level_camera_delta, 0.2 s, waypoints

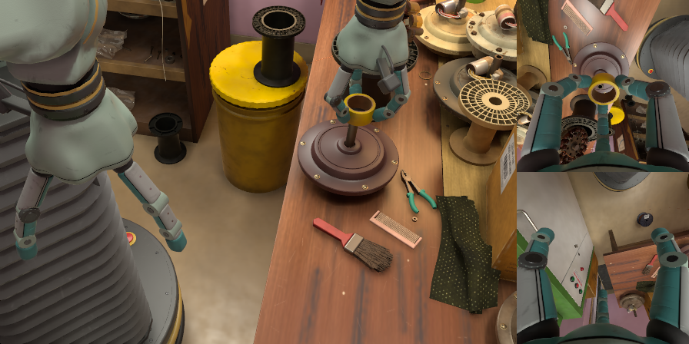R -151 435 330, 0 100 0, 83 0 56, 142, tips 0 -82 147, 71 41 147, -71 41 147. L 151 523 585, 0 100 0, -83 0 -56, 40, tips 0 29 146, 23 -13 146, -25 -14 146. Camera 700, 0 75 66, 100 -1 0

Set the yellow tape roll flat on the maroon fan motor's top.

R500500500500500500500 L500515525500500500485t500489496i488507495m513507495
